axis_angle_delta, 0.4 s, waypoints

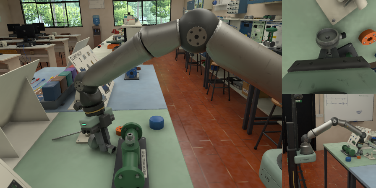R 619 -157 20, -20 12 -97, -53 -85 0, 15. Camera 499 429 428, -1 -93 -36, -100 2 -2

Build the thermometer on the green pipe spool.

position: -0.5 0.2 4.5; rotation: -0.26 -0.54 0.80 8.6; gripper: 0.6
